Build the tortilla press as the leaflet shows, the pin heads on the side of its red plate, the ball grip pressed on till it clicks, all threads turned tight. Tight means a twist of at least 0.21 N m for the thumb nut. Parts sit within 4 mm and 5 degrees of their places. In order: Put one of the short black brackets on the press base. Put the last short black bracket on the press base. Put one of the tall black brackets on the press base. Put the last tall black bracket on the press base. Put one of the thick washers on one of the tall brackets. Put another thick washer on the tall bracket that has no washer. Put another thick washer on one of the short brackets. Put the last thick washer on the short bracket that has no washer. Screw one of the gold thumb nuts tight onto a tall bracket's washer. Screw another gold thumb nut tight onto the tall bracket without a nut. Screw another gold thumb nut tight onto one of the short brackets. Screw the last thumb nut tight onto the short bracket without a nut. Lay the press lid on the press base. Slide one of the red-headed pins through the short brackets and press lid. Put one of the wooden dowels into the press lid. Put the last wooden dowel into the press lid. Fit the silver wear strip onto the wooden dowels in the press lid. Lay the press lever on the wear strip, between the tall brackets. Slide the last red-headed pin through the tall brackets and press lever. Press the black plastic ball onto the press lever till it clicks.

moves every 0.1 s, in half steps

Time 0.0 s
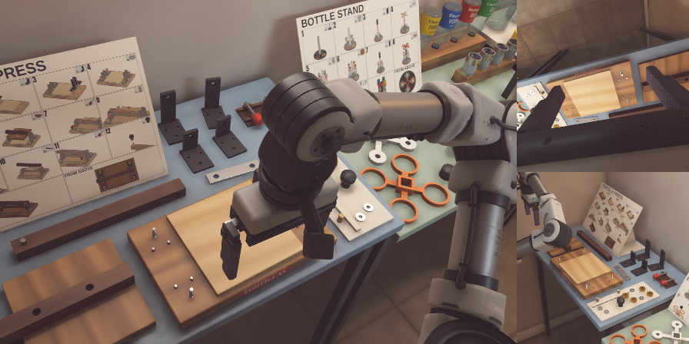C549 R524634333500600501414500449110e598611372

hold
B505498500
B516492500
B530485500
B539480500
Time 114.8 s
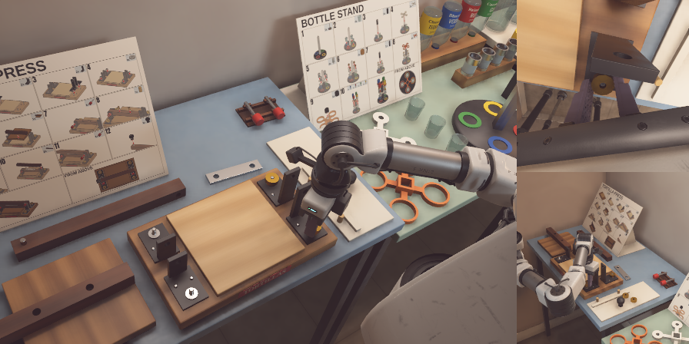C549 R556701395500600501561499579029e644650379

R500504500500612500500
R500504500500612500500
R500504500500612500500
R500504500500612500500
R500504500500612500500
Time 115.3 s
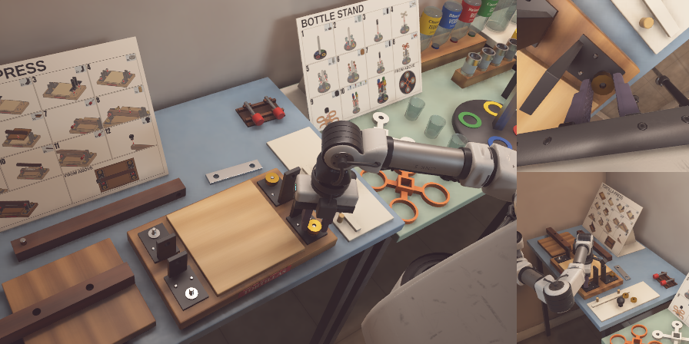C549 R556701395500600501600500497029e645644378

R500504500500612500500e498486498
R500504500500610500500
R500504500500610500500
R500504500500604500500
R500504500500566500500
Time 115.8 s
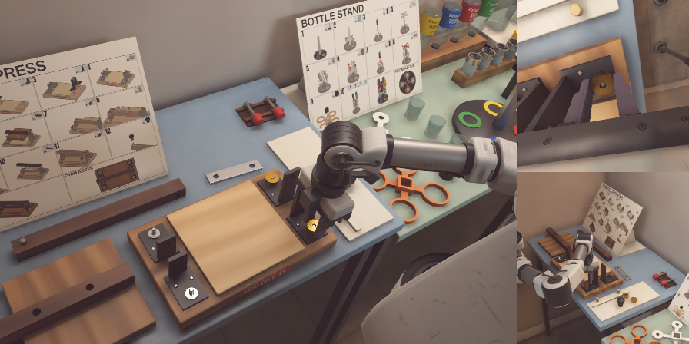C549 R555701395500600501541501409029e644638377

R500504500500524500500
hold
hold
R500504500500500500510
R500504500500500500507
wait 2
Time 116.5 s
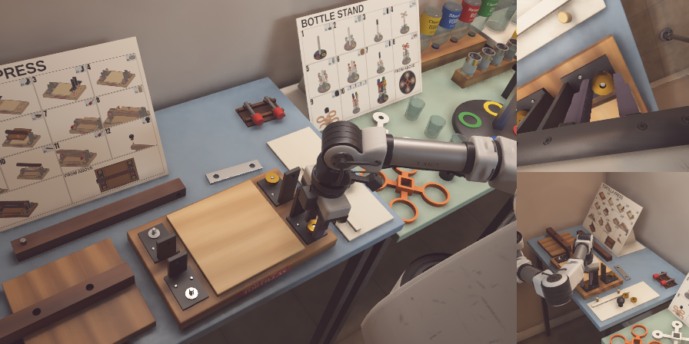C549 R555701395500600501531501405034e644638377

hold
hold
R500498500500492500500
R500498500500454500500
R500498500500412500500e500522504
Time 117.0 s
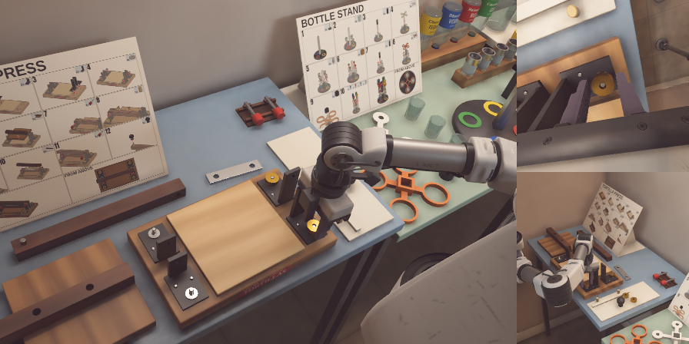C549 R555701395500600501545501411036e644638377

R500500500500392500500
R500500500500390500500
R500498500500390500500
R498498500500388500500e498524506
R498500500500388500500
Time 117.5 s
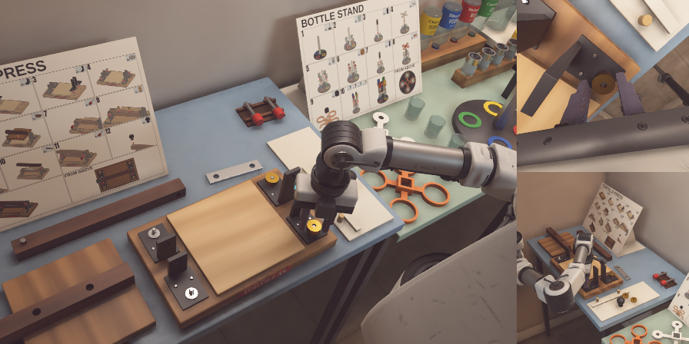C549 R555701395500600501600500504036e644645378

R500500500500388500500
R500500500502388500500
R500500500502390500500e500522502
R500500500500390500500
R500500500500388498500
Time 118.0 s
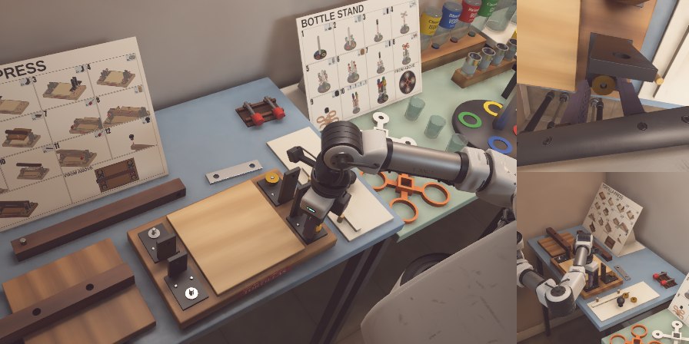C549 R555701395500600501546499589036e644650379

R500500500500388498500
R500500500500388500500e498522502
R500500500500388500500
R500500500500390500500
R500500500500390500500
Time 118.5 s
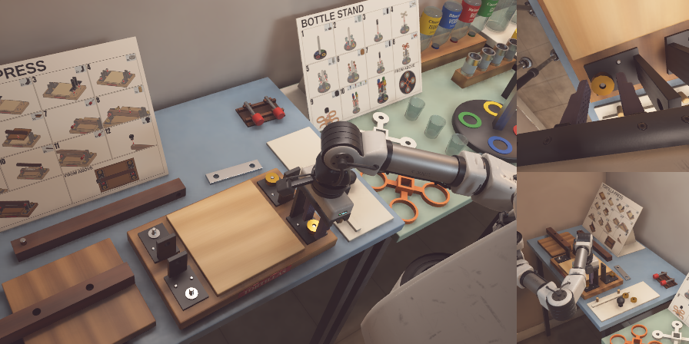C549 R555701395500600502445499584036e644654379

R502502500500388500500
R502502500500388498500e502490500
R500500500500388498500e500480500
R500500500500388500500
R500500500498390500500
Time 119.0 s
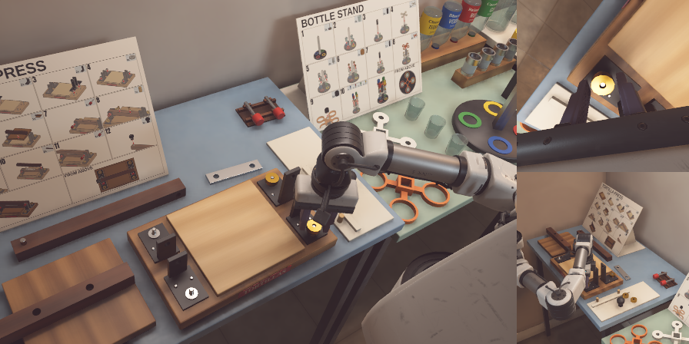C549 R556701395500600501400500493036e644654379

R500500500500390498500
R500500500500388500500
R500500500500388500500
R500500500500396500500e498518502
R500500500500436500500
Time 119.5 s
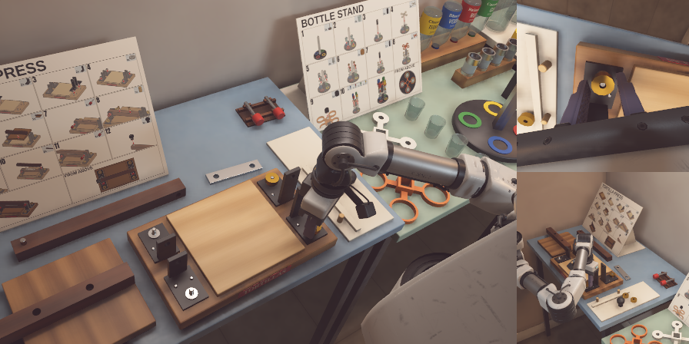C549 R556701395500600501451501413036e644657379

R500500500500478500500
hold
R500500500
R500500500500500500485
hold
R500500500
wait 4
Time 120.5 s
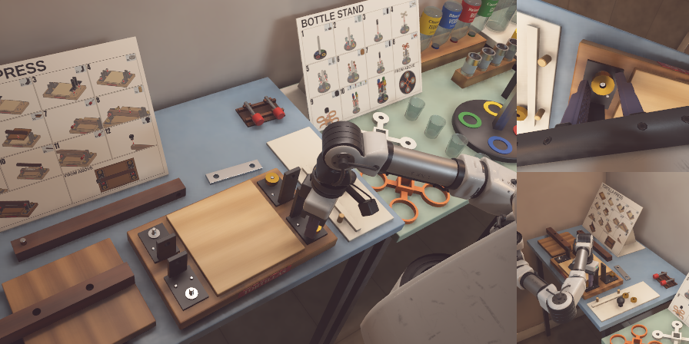C549 R556701395500600501455501411034e644658379

hold
R500500500500508500500
R500500500500548500500
R500500500500590500500
R500500500500610500500
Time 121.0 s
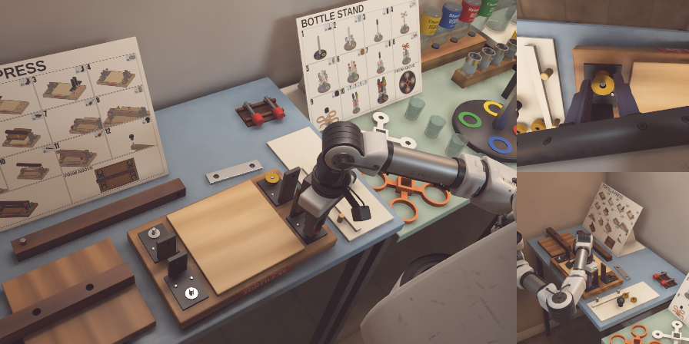C549 R556701395500600501427501432029e644656379

R500500500500614500500
R500500500500614500500
R500500500500614500500
R500500500500614500500
R500500500500614500500e500492500
